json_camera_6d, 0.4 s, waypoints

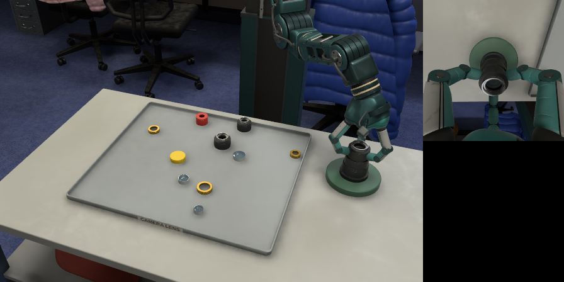R 346 26 1072, 2 79 61, -62 -47 63, 44, tips 0 -31 139, 27 15 137, -25 14 136. Base. Camera 755, -1 -80 -60
{"arm": {"position": [0.346, 0.026, 1.072], "rotation": [-0.786, 0.389, -0.481, -0.618, -0.467, 0.632], "gripper": 0.044, "thumb": [0.000, -0.031, 0.139], "index": [0.027, 0.015, 0.137], "middle": [-0.025, 0.014, 0.136]}, "base": [0.000, 0.000, 0.000]}

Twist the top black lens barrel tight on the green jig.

{"arm": {"position": [0.347, 0.027, 1.073], "rotation": [-0.836, 0.340, -0.430, -0.548, -0.497, 0.673], "gripper": 0.029, "thumb": [0.000, -0.028, 0.138], "index": [0.023, 0.013, 0.136], "middle": [-0.022, 0.013, 0.135]}, "base": [0.000, 0.000, 0.000]}
